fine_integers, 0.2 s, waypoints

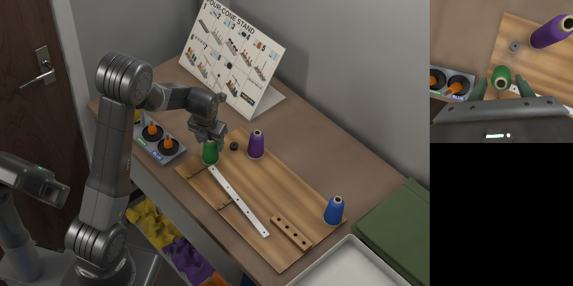R 532 -159 94, 20 -4 -98, -20 -98 0, 63. Base. Camera -595 -490 1469, 63 18 -76, 28 -96 1
53208,-15853,9439,30929,-3070,3170,6274,0,0,0

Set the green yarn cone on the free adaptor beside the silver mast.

53289,-15814,8722,30924,-3067,3194,6274,-18,10,0
